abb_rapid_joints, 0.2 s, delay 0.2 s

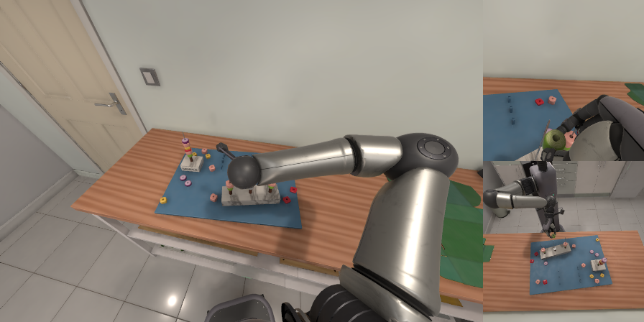R joints 124 47 65 132 66 96 -21, 467 -128 234, 47 19 -87, 36 -93 0, 10, tips 13 24 104, 13 54 105, 6 38 53, -9 35 47. Torso joints 821. Base. Camera 129 -20 636, 68 -16 -71, -23 -97 0
MoveAbsJ [124.4,47.1,64.8,131.7,66.0,95.7,-20.6], vmax, fine, tool0;
g_MoveTo 9.7;
Set_thumb [13.0,23.8,104.1];
Set_index [12.6,54.4,105.2];
Set_middle [5.7,37.7,52.8];
Set_ring [-8.6,35.3,47.2];
Set_torso [821.1];
Set_base [0.0,0.0,0.0];

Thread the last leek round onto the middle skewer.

MoveAbsJ [125.1,45.3,64.7,123.7,68.4,97.2,-22.4], vmax, fine, tool0;
g_MoveTo 0.0;
Set_thumb [13.8,38.0,100.0];
Set_index [14.8,40.3,101.0];
Set_base [-0.1,-0.1,0.0];
